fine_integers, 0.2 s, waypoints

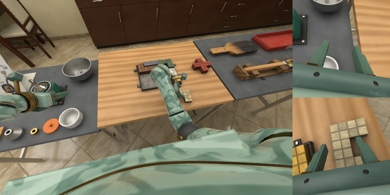R 431 -286 40, -10 -66 -74, -99 13 1, 61. L 465 327 156, 68 -17 -71, -25 -97 -1, 50. Base. Camera 120 -13 574, 50 -10 -86, -20 -98 0
43127,-28602,3981,16563,-18872,6256,6106,46462,32728,15581,28033,-3630,11458,5008,0,0,0

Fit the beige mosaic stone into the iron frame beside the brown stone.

43163,-28604,3009,16580,-18879,6247,6106,46467,32722,15584,28033,-3632,11461,5008,-5,-1,0
